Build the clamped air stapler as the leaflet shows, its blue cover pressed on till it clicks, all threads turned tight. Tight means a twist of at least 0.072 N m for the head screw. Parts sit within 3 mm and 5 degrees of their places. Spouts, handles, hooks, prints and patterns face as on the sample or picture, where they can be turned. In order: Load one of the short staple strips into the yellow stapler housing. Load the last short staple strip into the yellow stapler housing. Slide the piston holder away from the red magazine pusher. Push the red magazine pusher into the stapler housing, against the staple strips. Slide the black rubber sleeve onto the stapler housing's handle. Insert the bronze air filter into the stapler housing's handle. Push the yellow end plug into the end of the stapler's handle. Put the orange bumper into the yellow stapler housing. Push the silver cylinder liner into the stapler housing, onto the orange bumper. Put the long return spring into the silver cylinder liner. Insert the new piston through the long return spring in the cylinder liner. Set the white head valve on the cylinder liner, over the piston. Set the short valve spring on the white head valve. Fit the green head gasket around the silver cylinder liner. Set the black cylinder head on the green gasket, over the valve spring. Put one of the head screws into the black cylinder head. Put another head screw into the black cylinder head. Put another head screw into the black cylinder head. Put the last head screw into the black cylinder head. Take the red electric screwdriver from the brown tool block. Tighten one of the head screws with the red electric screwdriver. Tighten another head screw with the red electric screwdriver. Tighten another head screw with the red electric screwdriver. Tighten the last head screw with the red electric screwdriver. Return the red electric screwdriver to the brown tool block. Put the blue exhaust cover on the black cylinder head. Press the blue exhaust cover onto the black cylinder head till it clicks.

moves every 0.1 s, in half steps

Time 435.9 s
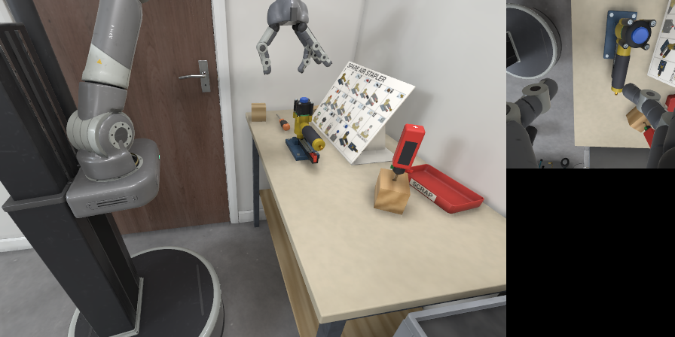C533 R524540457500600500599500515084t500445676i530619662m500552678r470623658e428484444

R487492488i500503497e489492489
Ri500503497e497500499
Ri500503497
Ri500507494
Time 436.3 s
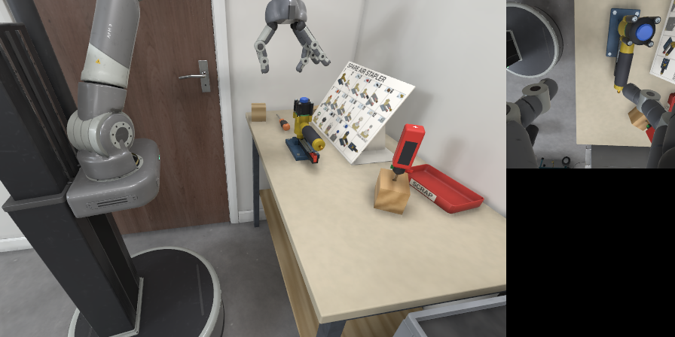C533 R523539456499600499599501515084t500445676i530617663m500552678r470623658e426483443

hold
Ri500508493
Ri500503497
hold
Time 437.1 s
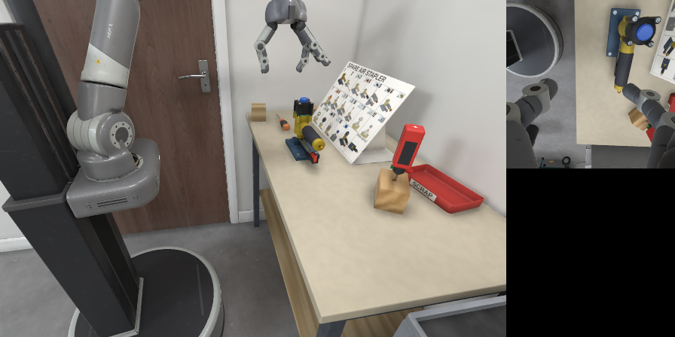C533 R523539456499600499599501515084t500445676i530625657m500552678r470623658e427483443

hold
hold
hold
hold
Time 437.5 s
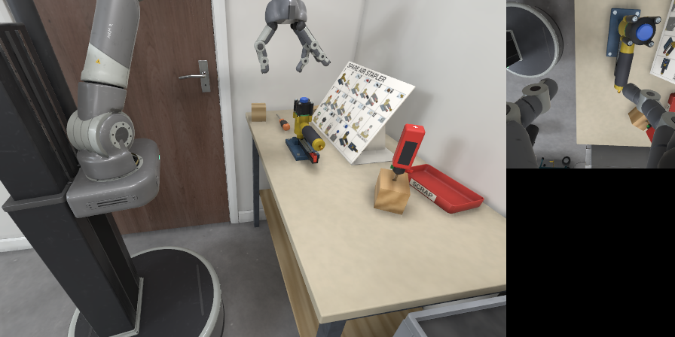C533 R523539457499600499599501515084t500445676i530625657m500552678r470623658e427483443

done
